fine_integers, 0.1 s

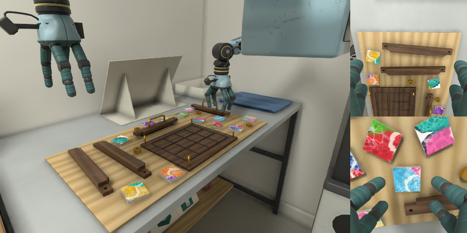R 374 -249 74, 0 0 -100, 99 -14 0, 58, tips 19 -37 131, 19 37 131, -19 37 131, -19 -37 131. L 395 330 249, 0 0 -100, 100 0 0, 112, tips 19 66 131, 19 -66 131, -19 -66 131, -19 66 131. Base. Camera -76 490 332, 65 -68 -34, -72 -69 -1
37393,-24946,7410,23679,20620,21,5759,1858,-3718,13071,1857,3662,13096,-1857,3696,13097,-1857,-3703,13096,39523,33027,24944,22221,22187,-35,11170,1857,6611,13104,1857,-6613,13102,-1857,-6612,13102,-1857,6615,13101,0,0,0

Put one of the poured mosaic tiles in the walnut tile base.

36893,-25243,6655,23430,20914,4,5809,1858,-3736,13073,1857,3698,13098,-1857,3726,13099,-1857,-3729,13099,39539,33057,24929,22218,22187,-40,11170,1857,6612,13103,1857,-6612,13102,-1857,-6612,13102,-1857,6616,13100,-8,-7,-1
